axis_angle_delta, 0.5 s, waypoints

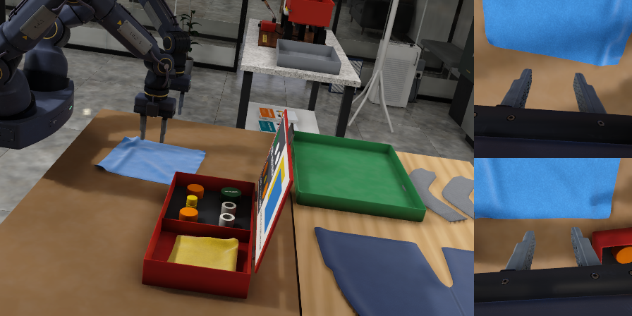R 485 -136 954, 0 0 -100, 100 -4 0, 46. L 494 125 955, 0 0 -100, -100 3 0, 54. Base. Camera 733 -1647 1573, 0 92 -39, 99 6 13

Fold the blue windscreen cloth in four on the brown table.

right position: -1.9 -0.2 -10.3; rotation: -0.04 -0.01 -1.00 4.1; gripper: 5.5
left position: -0.2 -0.2 -8.6; rotation: 0.07 -0.08 -0.99 3.5; gripper: 5.5
base: 0.0 0.0 0.0
